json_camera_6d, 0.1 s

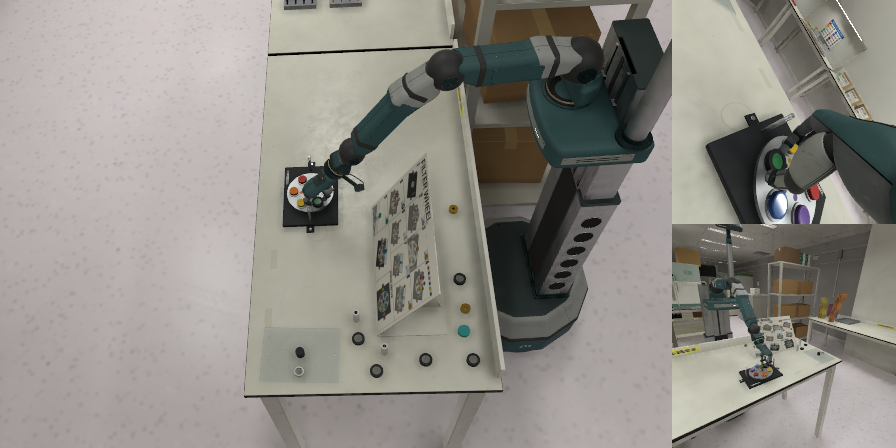R -57 -71 1946, 0 39 92, -94 32 -14, 18, tips 15 23 124, 15 68 125, 6 44 67. Base. Camera 2565, -6 -52 -85
{"arm": {"position": [-0.057, -0.071, 1.946], "rotation": [0.348, 0.865, -0.361, -0.937, 0.319, -0.138], "gripper": 0.018, "thumb": [0.015, 0.023, 0.124], "index": [0.015, 0.068, 0.125], "middle": [0.006, 0.044, 0.067]}, "base": [0.000, 0.000, 0.000]}

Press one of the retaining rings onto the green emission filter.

{"arm": {"position": [-0.057, -0.071, 1.947], "rotation": [0.348, 0.865, -0.362, -0.937, 0.319, -0.139], "gripper": 0.017, "thumb": [0.015, 0.023, 0.124], "index": [0.015, 0.069, 0.125], "middle": [0.006, 0.044, 0.065]}, "base": [0.000, 0.000, 0.000]}
